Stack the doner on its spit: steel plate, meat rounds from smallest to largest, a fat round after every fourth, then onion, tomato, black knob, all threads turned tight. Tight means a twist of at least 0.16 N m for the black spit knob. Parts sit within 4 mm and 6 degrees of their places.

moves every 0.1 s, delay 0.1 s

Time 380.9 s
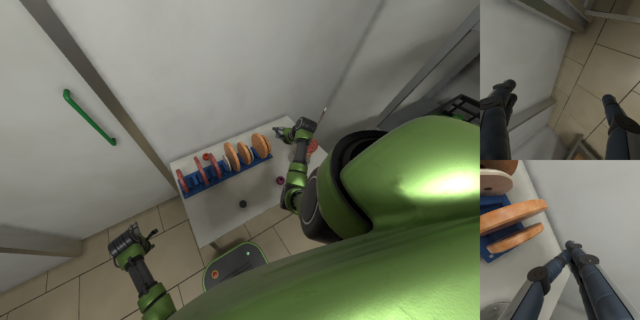C556 R552680419461551577500417555000t500509647i512517657m488516657e552654304 L378724281455578544555563445126t500575645i512426647m488426647e454661205 E471556

Rt500494500
Rt500494500
Rt500494500
Rt500494500
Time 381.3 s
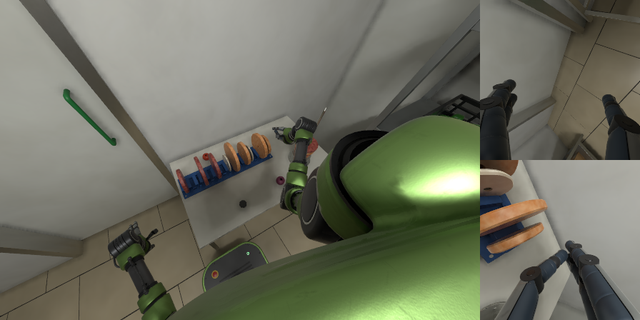C556 R552680419461551577500417555000t500502647i512517657m488516657e552654304 L378724281455578544555563445126t500575645i512426647m488426647e454661205 E471556

Rt500486503i500509501m500510501
Rt500460506i500537498m500537498
Rt500427496i500559489m500560489
Rt500420484i500571475m500573475
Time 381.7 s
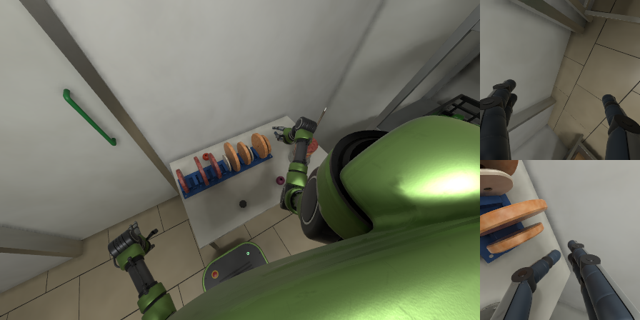C556 R552680419461551577500417555041t500476652i512536658m488534657e552654304 L378724281455578544555563445126t500575645i512426647m488426647e454661205 E471556

Rt500435475m500553477
hold
Rt500483487i500516488m500515488
hold
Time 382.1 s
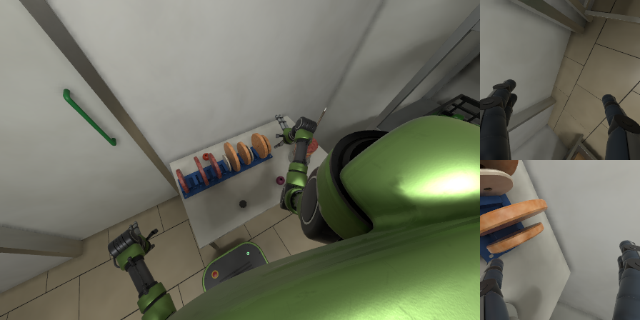C556 R552680419461551577500417555126t500401631i512595635m488596635e552654304 L378724281455578544555563445126t500575645i512426647m488426647e454661205 E471556

R500499498t500500499i500502497m500502497
R499504492500498498500t500511507i500490505m500490505
R499512484499496495500t500513509i500488507m500488507
R497524474498493490500t500513509i500488507m500488508
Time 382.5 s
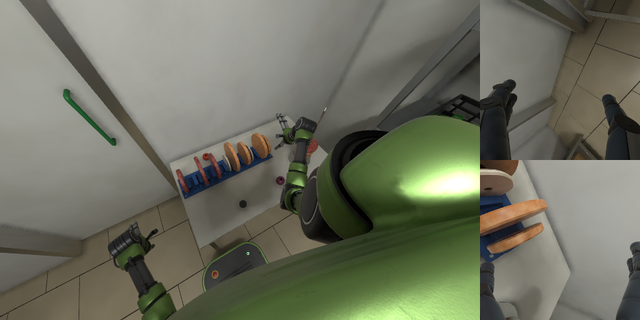C556 R552681418461551576499417556126t500404631i512595633m488595633e552654303 L378724281455578544555563445126t500575645i512426647m488426647e454661205 E471556

R494535467497490487500t500505503i500497502m500497502
R489544472497488484500t500501501i500498502m500498502
R484550483497488483500t500505503i500496503m500495503
R481548502498490486500t500518508i500486507m500485507
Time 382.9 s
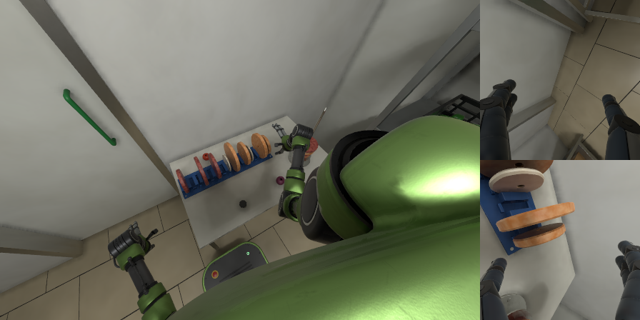C556 R550693409461559570480420557126t500411637i512589637m488588638e548657296 L378724281455578544555563445126t500575645i512426647m488426647e454661205 E471556

R480544517t500501500i500498501m500498501
R482534525t500507504i500491504m500492504
R484526525t500494498i500503499m500504499
R488519520t500495498i500503498m500504498
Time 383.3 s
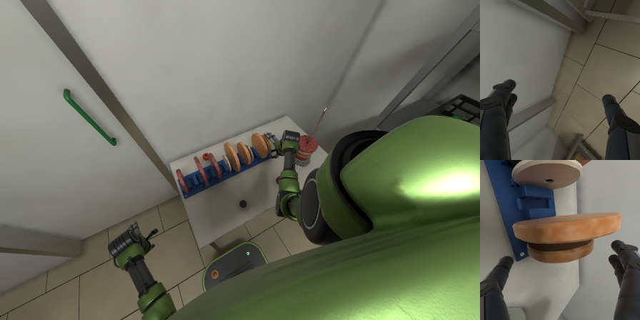C556 R544707414462564567469423556126t500420641i512580642m488580642e547655302 L378724281455578544555563445126t500575645i512426647m488426647e454661205 E471556

R490515516i500505498
R494509510
R496505505
R499501501
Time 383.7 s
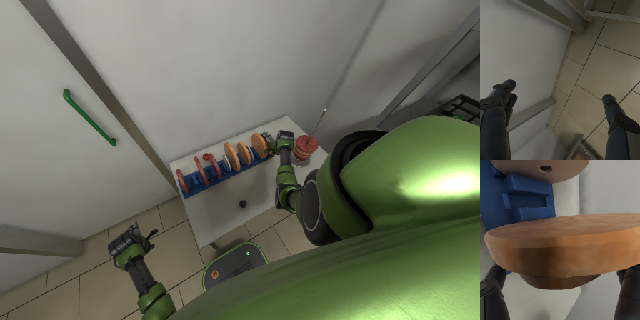C556 R541712419462564567469423556126t500414639i512585640m488585640e546653307 L378724281455578544555563445126t500575645i512426647m488426647e454661205 E471556

hold
hold
Rt500506504i500492505m500494504
Rt500511507i500487507m500489507
Rt500511506i500487505m500489506
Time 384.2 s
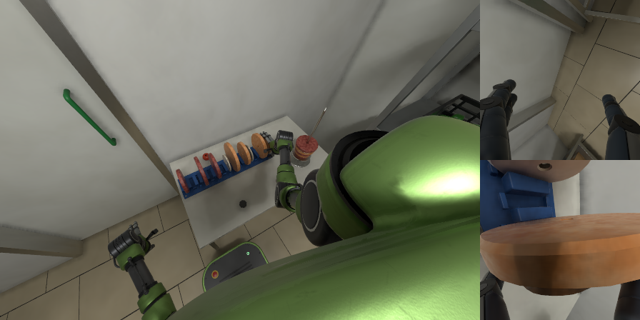C556 R541713420462564567469423556126t500418642i512579644m488581643e546653307 L378724281455578544555563445126t500575645i512426647m488426647e454661205 E471556

Rt500512504i500487503m500488504
Rt500507501i500501499m500491501
Rt500505503i500497502m500497502
Rt500512505i500491504m500491504
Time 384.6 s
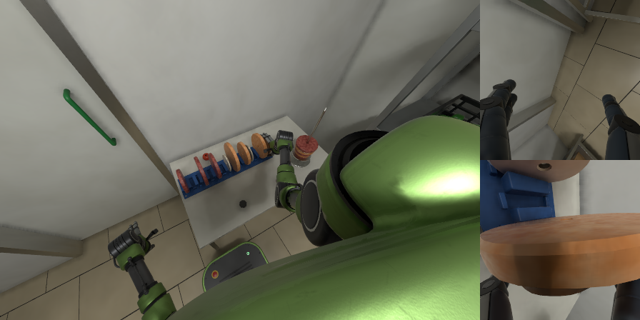C556 R541713420462564567469423556126t500424644i512576644m488576644e547653307 L378724281455578544555563445126t500575645i512426647m488426647e454661205 E471556

Rt500519507i500484506m500485506
hold
Rt500520506i500482506m500481506
hold
hold
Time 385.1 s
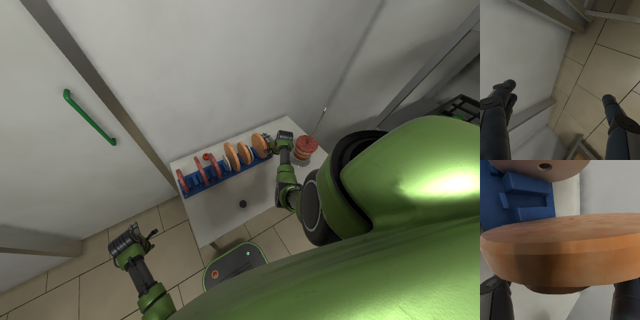C556 R541712420462564567469423556126t500426645i512575646m488576646e547653307 L378724281455578544555563445126t500575645i512426647m488426647e454661205 E471556

R500493498i500482506m500482506
R501487497
R501486498
hold
R500494498
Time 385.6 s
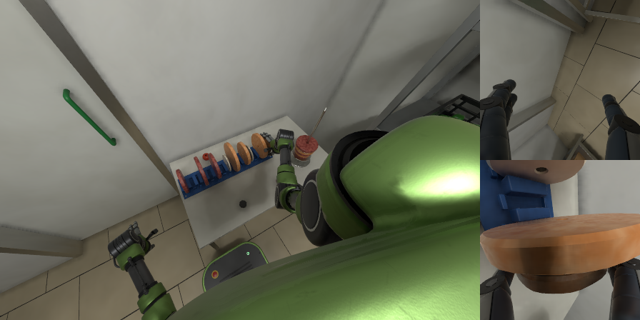C556 R541710419462564566469423556126t500425645i512575646m488575646e546653306 L378724281455578544555563445126t500575645i512426647m488426647e454661205 E471556

hold
hold
R500498499
R501492498
R502481496
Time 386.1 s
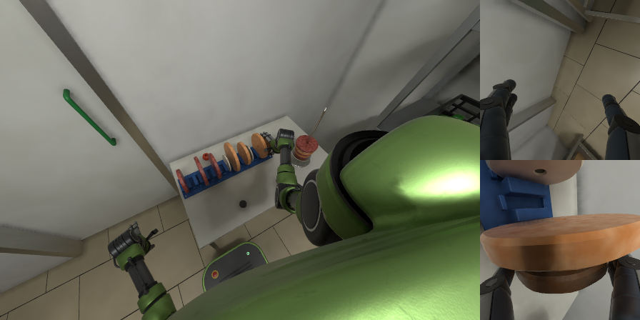C556 R541709419462564566469423556126t500425645i512574646m488575646e546653306 L378724281455578544555563445126t500575645i512426647m488426647e454661205 E471556

R507466495501502502500
R514453495502506507500
R521445497502510512500
R526444498503512516500
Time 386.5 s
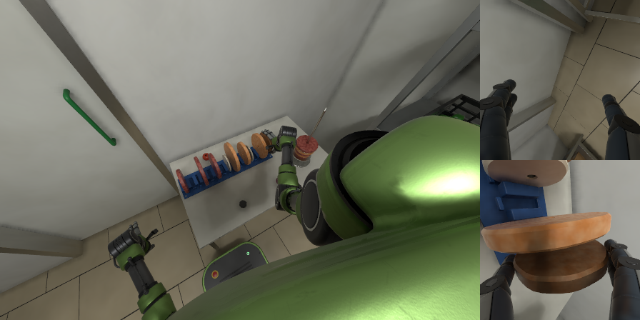C556 R544699418462562568474422557126t500425645i512574646m488575646e548654304 L378724281455578544555563445126t500575645i512426647m488426647e454661205 E471556

R528444499503513519500
R529446499504514520500
R528445499504513520500
R527445498504513520500
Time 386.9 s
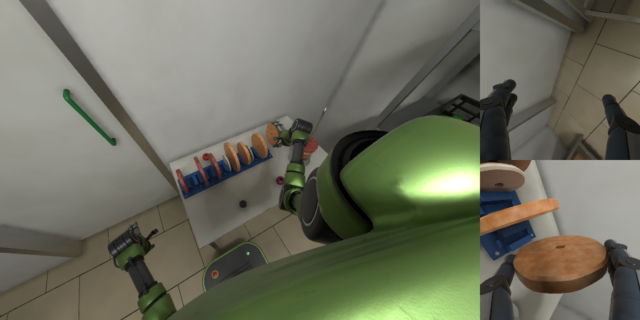C556 R553680418461552576500417556126t500425645i512574646m488575646e552654304 L378724281455578544555563445126t500575645i512426647m488426647e454661205 E471556

R527444496505512521500
R526444494505512521500
R526443492505511521500
R524442491505510521500
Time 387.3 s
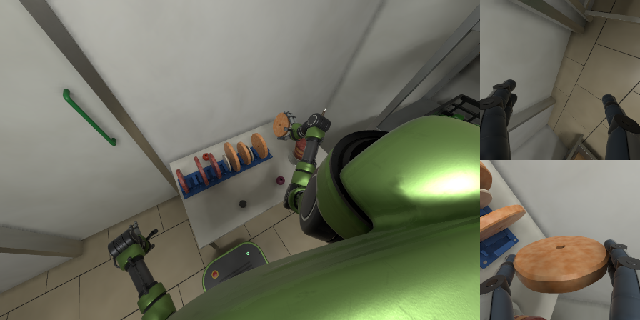C556 R563660417462538584530419550126t500425645i512574647m488575646e557653304 L378724281455578544555563445126t500575645i512426647m488426647e454661205 E471556

R523443489505510522500
R522444488505509522500
R521445486505509523500
R519447485504508523500
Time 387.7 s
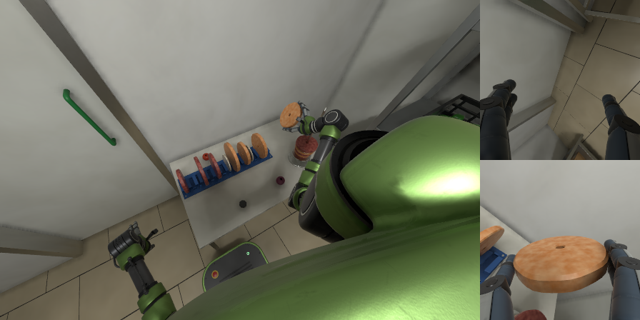C556 R569644415464527589552426543126t500425645i512574647m488575646e562652303 L377724281455578544555563445126t500575645i512426647m488426647e454661205 E471556

R518451485504507523500
R517456485503506523500
R518462486502506523500
R519467487501506524500
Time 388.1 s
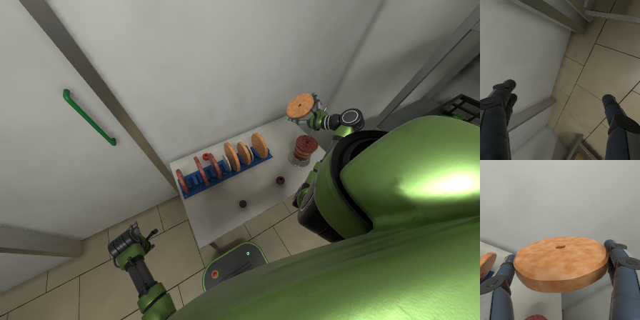C556 R576628411467515593573441535126t500425645i512574647m488575646e566652302 L377724281455578544555563445126t500575645i512426647m488426647e454661205 E471556

R521474489501506524500
R524481490500506524500
R528488491500507523500t500517504i500495501m500481505
R531495491499508523500t500511501i500497500m500489502
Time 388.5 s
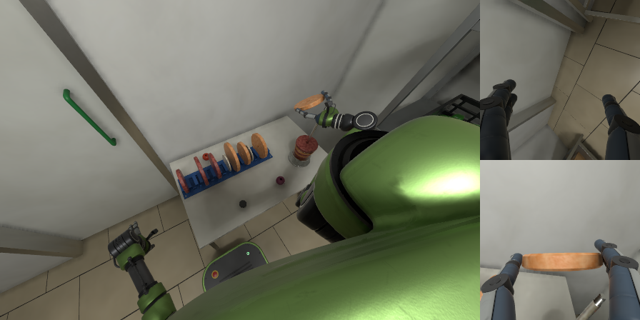C556 R583620408470506595588464530103t500441650i512559651m488563650e569651300 L377724281455578544555563445126t500575645i512426647m488426647e454661205 E471556

R534501492499508522500t500506500i500497500m500495500
R536504492499508521500t500486494i500511495m500511495
R526503493500506515500t500487495i500509496m500510496
R515502495t500490495i500507496m500507496
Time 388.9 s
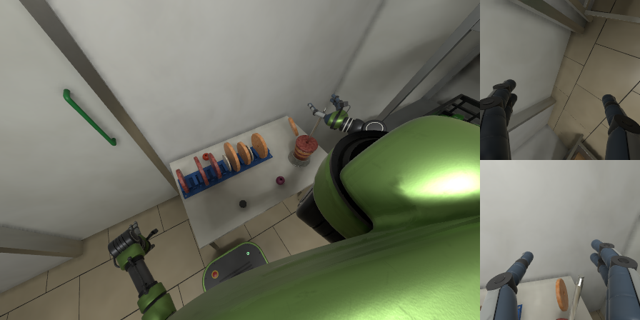C556 R596620405479501598597489521108t500438647i512564648m488563648e570652297 L377724281455578544555563445126t500575645i512426647m488426647e453661205 E471556

Rt500499498i500500498m500500498
Ri500498499m500497499
Rt500503500i500499500m500499500
Rt500511501i500493501m500493501
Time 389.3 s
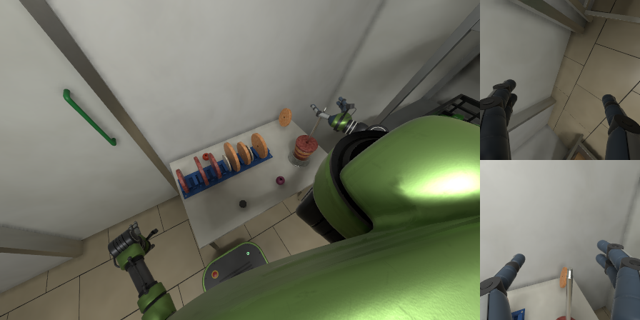C556 R597620405480501598598492520109t500437645i512563647m488562647e570652297 L377724281455578544555563445126t500575645i512426647m488426647e453661205 E471556

Rt500499500i500498500m500499500
Rt500497500
hold
hold
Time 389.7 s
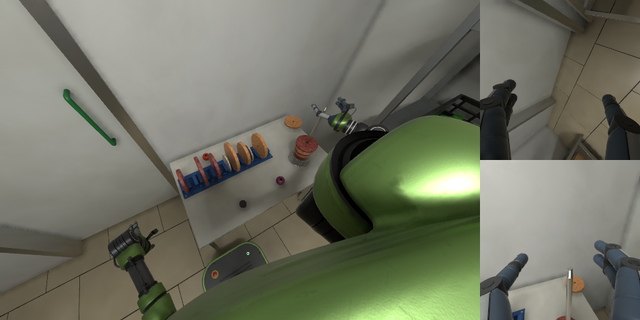C556 R597620405480501598598492520105t500438646i512561647m488560647e570652297 L377724281455578544555563445126t500575645i512426647m488426647e453661205 E471556

Rm500501500
R500499498
R499504493502500497500 L500499499
R498510486503500493500 L499497499
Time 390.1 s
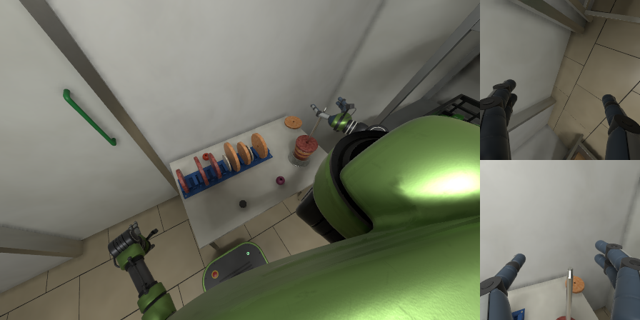C556 R597621405480500598598491520107t500437646i512561647m488561647e570652297 L377724281455578544555563445126t500575645i512426647m488426647e453661205 E471556

R495519478506499487500 L499496499
R491525473507499482500 L499495499501500501500
R486529471508497479500 L499495500
R481529472508496478500 L499495500
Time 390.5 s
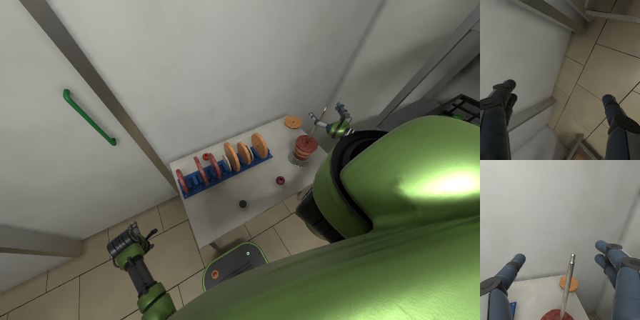C556 R595628397479497598594473520107t500437646i512561647m488561647e565656290 L377723281454577545554564445126t500575645i512426647m488426647e454661205 E471556

R477528476507495477500 L499494500
R473526480506494477500 L499493500501500501500
R469525483505493477500 L499492500
R467525486504492477500 L499492500501500501500
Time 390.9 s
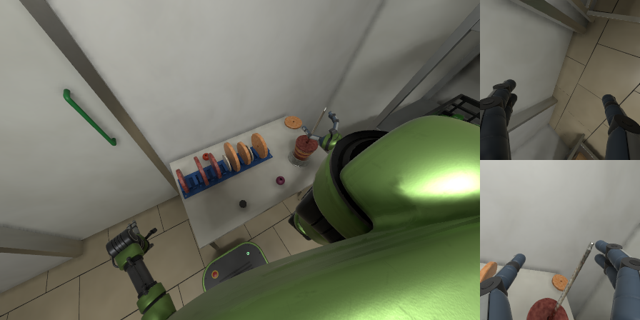C556 R587637391472495596583448522107t500437646i512561647m488561647e559659284 L377721281454576545554565446126t500575645i512426647m488426647e454661205 E471556

R466524488503491477500 L498492500501500501500
R465523490502490477500 L498491500
R464523491501490477500 L498490501502500501500
R464523491501489478500 L498489501
